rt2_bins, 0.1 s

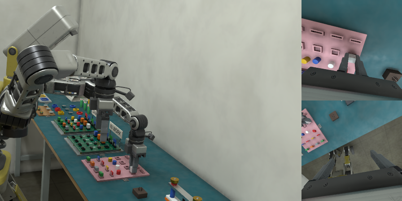R 322 -243 283, 0 0 -100, 0 -100 0, 110. L 514 9 30, 0 0 -100, 23 -97 0, 20. Base. Camera 133 -1406 695, 28 93 -24, 96 -26 12

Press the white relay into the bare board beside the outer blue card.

0 128 128 128 128 128 128 0 128 129 135 128 128 128 255 128 128 128
